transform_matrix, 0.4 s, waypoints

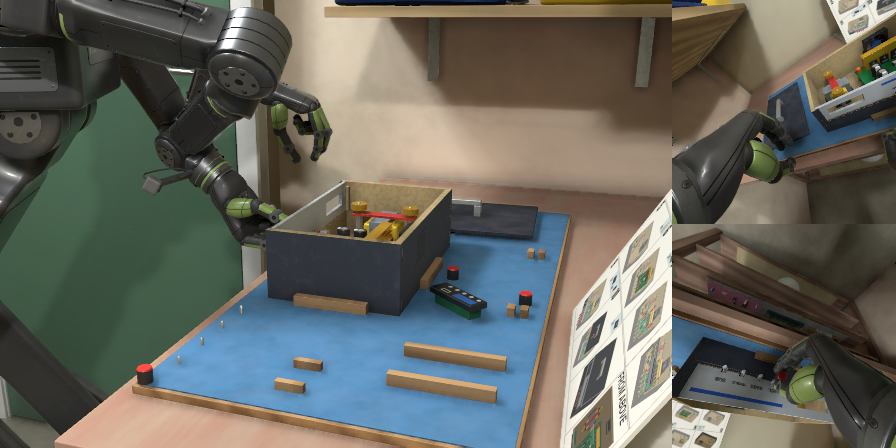R 384 -157 59, 82 -57 -4, 9 20 -98, 9, tips 14 35 124, 24 57 126, 6 59 125, -10 43 57, -22 41 52. L 421 41 136, 17 -3 -98, -97 17 -17, 18, tips 15 -31 124, 24 -63 126, 6 -63 125, -10 -40 66, -22 -39 59. Base. Camera 384 -1222 390, 7 95 -29, 100 -7 -1
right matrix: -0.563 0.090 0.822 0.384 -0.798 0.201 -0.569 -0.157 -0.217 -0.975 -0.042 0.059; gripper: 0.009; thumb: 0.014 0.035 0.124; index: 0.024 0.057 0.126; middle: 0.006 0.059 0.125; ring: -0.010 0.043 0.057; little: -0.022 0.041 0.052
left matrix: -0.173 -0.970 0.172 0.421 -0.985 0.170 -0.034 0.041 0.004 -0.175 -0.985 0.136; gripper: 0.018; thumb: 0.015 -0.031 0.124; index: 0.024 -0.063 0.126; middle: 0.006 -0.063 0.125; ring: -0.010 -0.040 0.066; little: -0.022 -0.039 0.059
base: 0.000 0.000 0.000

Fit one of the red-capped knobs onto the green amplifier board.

right matrix: -0.555 0.087 0.827 0.393 -0.803 0.202 -0.561 -0.160 -0.216 -0.975 -0.043 0.061; gripper: 0.000; thumb: 0.015 0.042 0.122; index: 0.023 0.051 0.124; middle: 0.006 0.057 0.124; ring: -0.010 0.043 0.058
left matrix: -0.173 -0.970 0.172 0.421 -0.985 0.170 -0.035 0.041 0.004 -0.175 -0.984 0.136; thumb: 0.015 -0.030 0.124; little: -0.021 -0.039 0.059
